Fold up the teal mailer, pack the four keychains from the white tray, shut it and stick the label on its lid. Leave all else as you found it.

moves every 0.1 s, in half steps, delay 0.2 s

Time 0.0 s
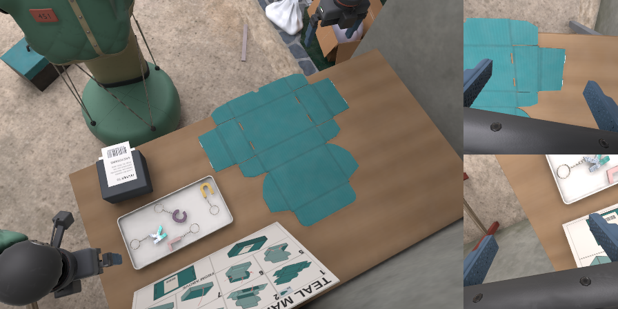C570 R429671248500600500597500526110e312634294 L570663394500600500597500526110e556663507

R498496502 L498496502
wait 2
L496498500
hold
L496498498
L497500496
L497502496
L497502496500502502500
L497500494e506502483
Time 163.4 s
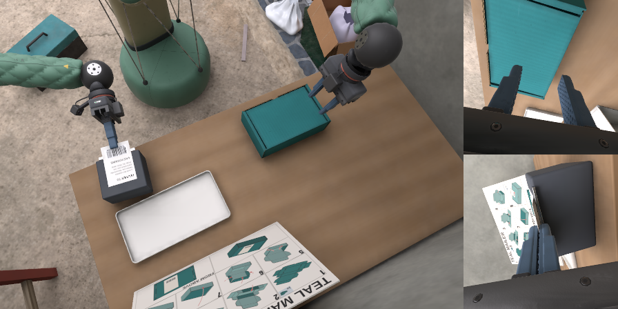C570 R424691323530516406495599515000e285653378 L561674350470595491545506411044e579632482

hold
R499492510 L502498502500500500460
R496478516 L502498502500500500460
R492452529 L501498504500500500460
R489434537 L501496506500500500464
R491434537 L501498504
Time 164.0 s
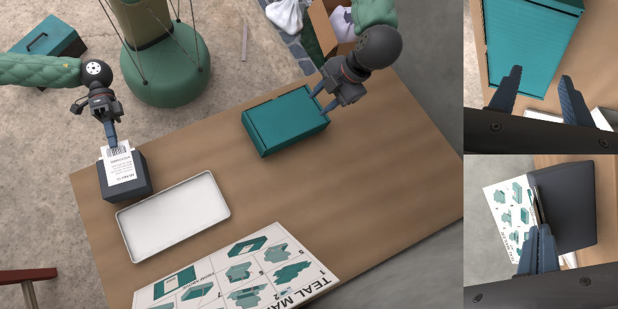C570 R424689325530517406495598516000e283653380 L561674350470595492545507411025e579632481

R501444524500498500500
R523466475e521482480 L502502500
R547486429500496500500e547476461 L502502500
R576498423e580474439
R591504449498496500500e595476433 L502500502
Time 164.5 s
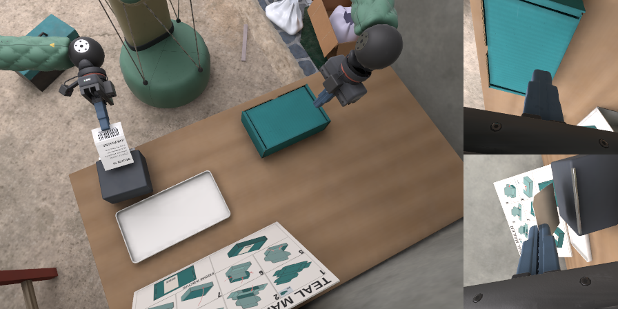C570 R426676326531518407495598517000e285650378 L561674350470595492545507411000e579632481

R606502489498496500500e612478429 L502498502
R607498527500496500500e613478435 L501498504
R607494547500496500500e618476440 L501496504
R606494551e626480443 L501498504
R608498554500496500500e627486449 L500500502
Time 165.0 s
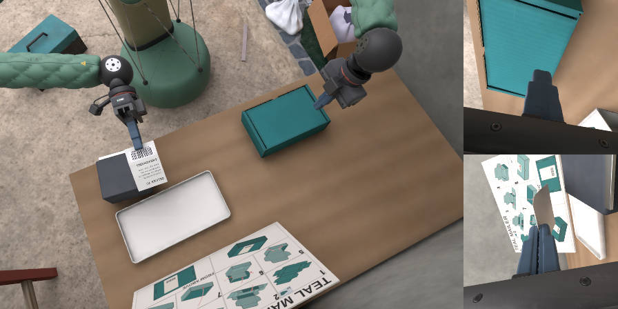C570 R454677321534517408494598516000e311643362 L562675349470595492545507411000e579633481

R608502554500496500500e628488457 L502502502
R605496551500496500500e625492465 L502500502
R606494553500496500500e629494470 L502496502
R606494555500496500500e628496476 L500496502
R604498553500496500500e627500483 L502502502
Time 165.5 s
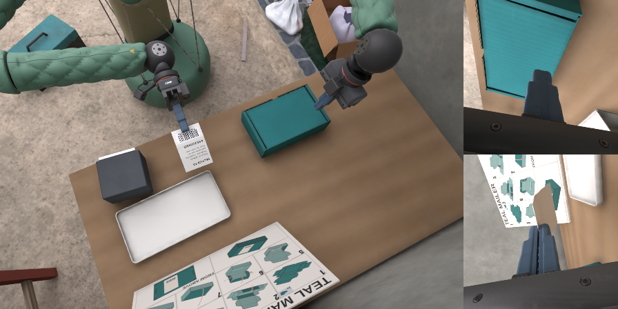C570 R480677333537518409493598516000e344639352 L562676349470595492545507411000e579632481

R608496554500496500500e630498490
R605496551498496500500e624502495 L502498502
R606496553498496500500e623506499 L500498502
R603500551500496500500e622510507 L502500502
R605510551500496500500e622516511
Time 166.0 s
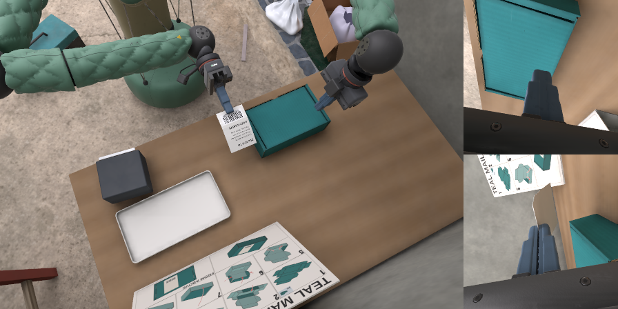C570 R509677347540517410493599516000e377637349 L563677349470595492545507411000e579633481

R601524545500496500500e613524514 L502500502
R584526535500496500500e595526516
R565524526e573528513
R535512514e545520510 L498496502
R509500505
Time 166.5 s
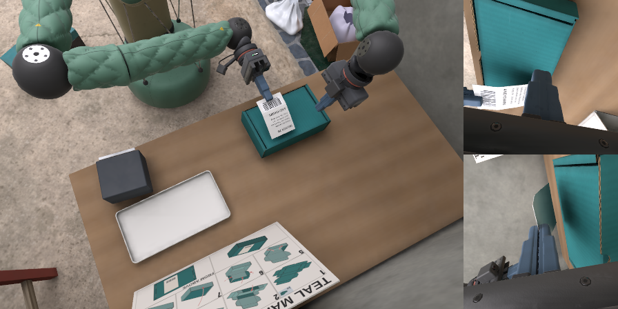C570 R536683358543517411492598516000e403641353 L564678349470595492545507411000e579633481

hold
hold
R498498502
hold
R498498500 L498500500
